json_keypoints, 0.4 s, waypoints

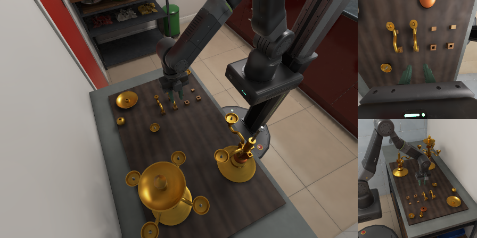R 523 14 985, -1 11 -99, -100 -3 1, 30. Base. Camera 686 476 1581, -18 -51 -84, -92 40 -4
{"arm": {"points": [524.3, 1.6, 1103.9, 547.8, 15.0, 984.3, 497.4, 13.6, 984.9]}, "base": [0.0, 0.0, 0.000]}

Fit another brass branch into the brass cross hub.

{"arm": {"points": [525.1, -59.9, 1081.4, 549.6, -44.6, 962.2, 499.3, -45.7, 962.3]}, "base": [0.1, -0.1, 0.000]}
